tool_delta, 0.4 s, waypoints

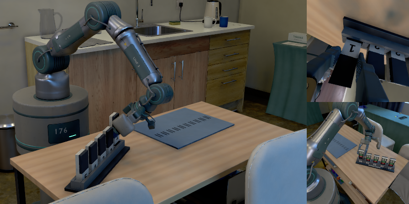R -131 605 1421, -66 71 23, -31 2 -95, 47. Base. Camera 697, 1 32 95, 100 -2 0

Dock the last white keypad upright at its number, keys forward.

R504500500500500500498 B500500500
